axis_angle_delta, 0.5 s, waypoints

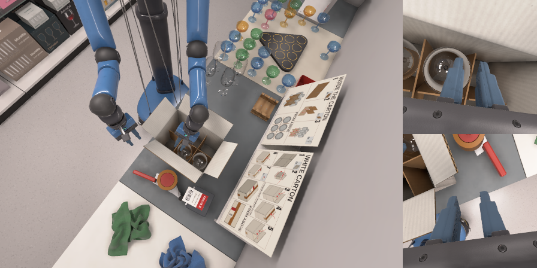R 638 -130 316, 25 18 -95, 58 -81 0, 30. L 668 57 223, 29 -42 -86, -63 -76 15, 21. Base. Camera 908 56 1105, -30 12 -94, 16 98 7

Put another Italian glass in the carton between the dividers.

right position: 0.0 0.0 0.0; rotation: -0.42 -0.80 0.44 0.2
left position: -1.5 2.2 8.2; rotation: 0.58 -0.23 -0.78 9.1; gripper: 3.0
base: 0.0 0.0 0.0
